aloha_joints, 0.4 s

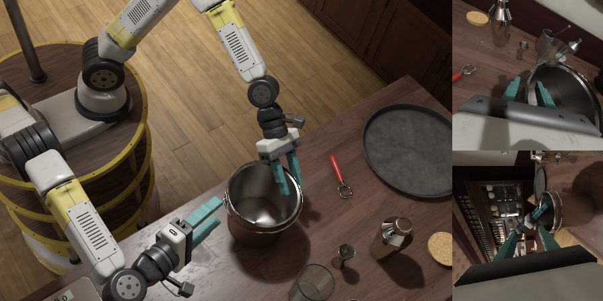R joints -12 53 -12 51 77 98 156, 691 150 303, -27 94 -19, 20 -14 -97, 55. L joints 67 24 45 107 17 12 140, 674 405 155, 74 -7 -67, 8 -98 18, 39. Camera 1065 -141 1316, -42 33 -85, 54 84 7
[1.162, 0.413, 0.786, 1.876, 0.288, 0.210, 2.439, 0.36, -0.211, 0.926, -0.210, 0.898, 1.341, 1.714, 2.722, 0.50]

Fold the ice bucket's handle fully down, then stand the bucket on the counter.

[1.238, 0.345, 0.840, 1.884, 0.334, 0.274, 2.418, 0.39, -0.211, 0.925, -0.210, 0.899, 1.341, 1.714, 2.722, 0.50]
